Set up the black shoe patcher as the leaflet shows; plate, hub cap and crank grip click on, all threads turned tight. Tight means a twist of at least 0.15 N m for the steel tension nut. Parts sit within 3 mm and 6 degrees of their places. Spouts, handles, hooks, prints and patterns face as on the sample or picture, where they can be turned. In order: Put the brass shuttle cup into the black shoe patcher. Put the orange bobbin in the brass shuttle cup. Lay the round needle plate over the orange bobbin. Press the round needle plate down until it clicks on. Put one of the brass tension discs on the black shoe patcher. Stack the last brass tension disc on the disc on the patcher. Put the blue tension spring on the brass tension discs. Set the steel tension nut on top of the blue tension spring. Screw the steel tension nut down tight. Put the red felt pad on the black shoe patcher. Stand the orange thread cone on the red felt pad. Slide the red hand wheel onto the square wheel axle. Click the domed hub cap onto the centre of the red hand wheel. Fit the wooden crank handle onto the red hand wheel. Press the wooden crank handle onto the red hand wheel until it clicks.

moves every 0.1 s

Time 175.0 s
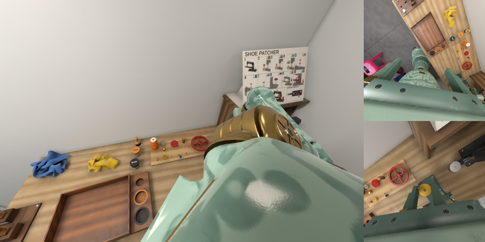C542 R579616362502597526600501490031e600588284 L421528267500600500550500586110e420491197 E440542

R553486504500513500500e505492495
R553485504500513499500e501498501
R554485504500514499500e500500505
R553485504500514499500e504493506
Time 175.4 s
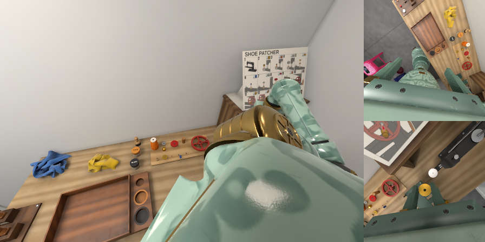C542 R602609364507597524595501470031e601586284 L421529267500600500550500586110e420491197 E440542

R553485504500513499500e507488507
R553485504500513499500e507486510
R553485504500514499500e505488514
R553487507501513499500e499497523
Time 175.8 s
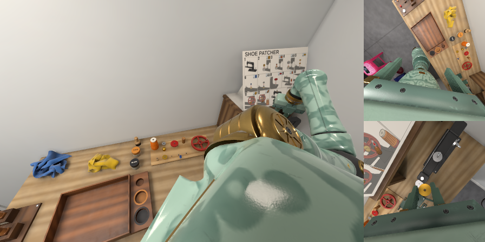C542 R625603366512597522588500452031e604580288 L421528267500600500550500586110e420491197 E440542

R552490511501512499500e497497531
R546497520500509499500e497491537
R538503527500505499500
R527505525
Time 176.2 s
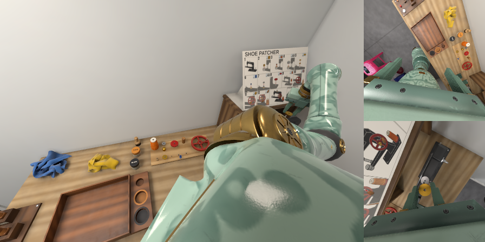C543 R643602375513597521582501443031e602576303 L420529267500600500550500586110e420491197 E440542

R516504519500501498500
R508502509
hold
R500500500
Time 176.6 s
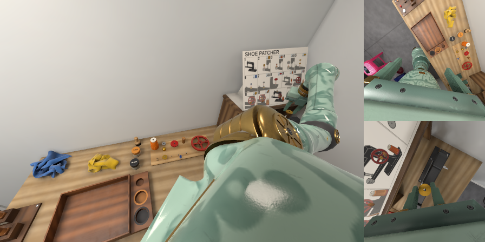C542 R647603379515597521582500443031e602573309 L420529267500600500550500586110e420491197 E440542

hold
hold
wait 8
R499500499
R498502498501500501500
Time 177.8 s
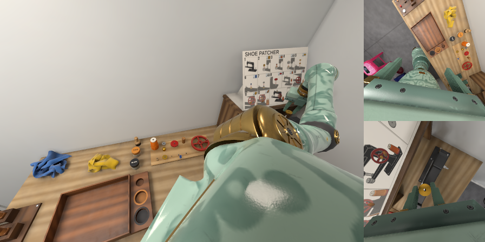C542 R646603379515597521582500442031e602573309 L421529267500600500550500586110e420491197 E440542

R497503497
R497503496
R497503496501500500500
R497503496501500501500
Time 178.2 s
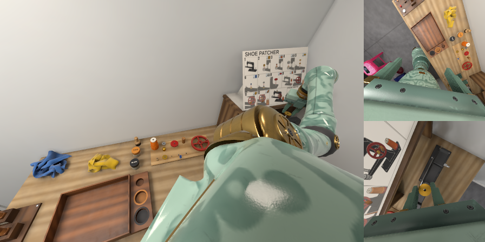C542 R645605378514596522582501443031e601576307 L420529267500600500550500586110e420491197 E440542

R497503498
R499504498
R500505499
R500504499
